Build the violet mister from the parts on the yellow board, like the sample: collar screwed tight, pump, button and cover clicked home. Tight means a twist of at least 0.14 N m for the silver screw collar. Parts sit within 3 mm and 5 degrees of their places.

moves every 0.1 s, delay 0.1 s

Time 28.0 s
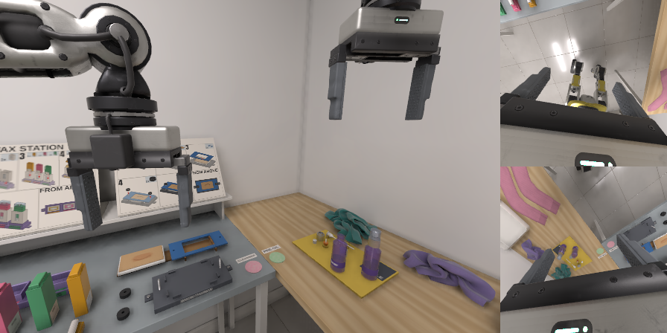C513 R545499322500600500400500493110e531479258 L462535308500600500600500507110e406493258 E496513

B549497428
B547497430
B545497432
B543497435
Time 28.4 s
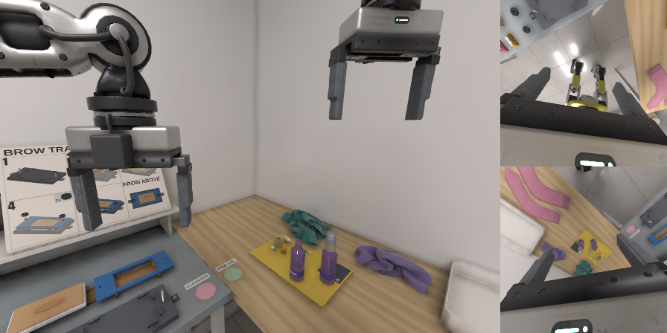C513 R545499322500600500400500493110e532479260 L462535308500600500600500507110e407493264 E496513

B542498438
B540498441
R499500500 B538498443
B536498446
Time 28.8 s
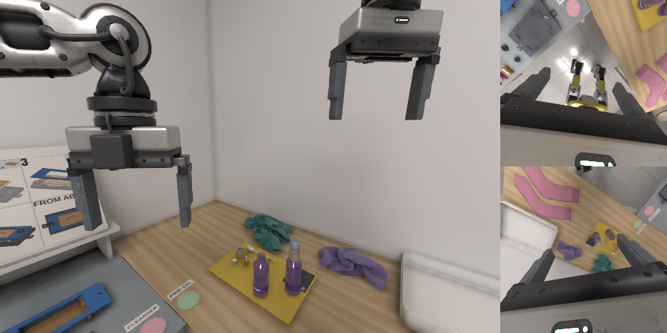C513 R545499322500600500400500493110e532479260 L462535308500600500600500507110e407493264 E496513

B534499450
B531499453
L499500499 B529499456
B527499460
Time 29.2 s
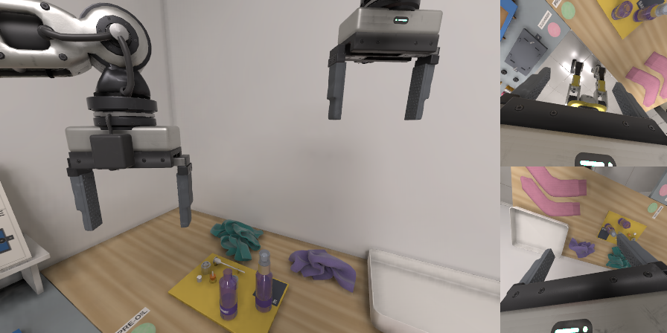C513 R545499322500600500400500493110e531479259 L462535308500600500600500507110e406493260 E496513

B525499464
B522499467
B520500470
B517500474
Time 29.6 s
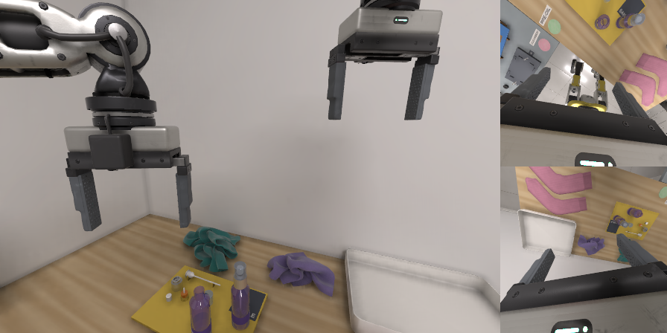C513 R545499322500600500400500493110e532479259 L462535308500600500600500507110e406493261 E496513

R499500500 B515500478
B512500482
L499499500 B510500486
B507500490
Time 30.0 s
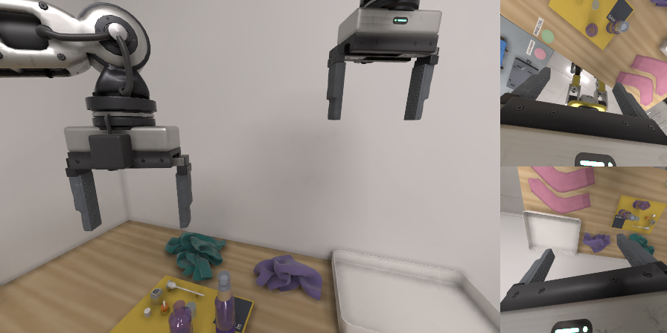C513 R545499322500600500400500493110e532479259 L462535308500600500600500507110e406493262 E496513

B504500494
L500500499
hold
hold
